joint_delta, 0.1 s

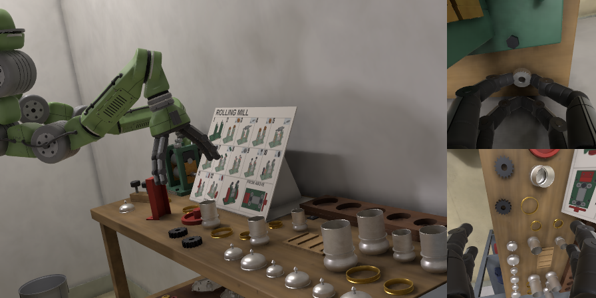R joints 45 -25 91 58 121 147 75, 380 -499 183, 14 -15 -98, 99 1 14, 126, tips 18 -74 147, 18 74 147, -18 74 147, -18 -74 147. L joints -6 47 9 35 35 -92 -68, 724 92 23, 23 -15 -96, 20 97 -11, 17, tips 18 16 145, 18 -16 145, -18 -5 146, -18 5 145. Torso joints 709. Base. Camera -193 -1706 430, 48 86 -16, 84 -51 -17

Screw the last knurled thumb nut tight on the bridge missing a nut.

R500499500500500500500500i500500500m500500500r500500500 L500487525514513467517485t501485494i500522491m500522487r500479488 B500500500
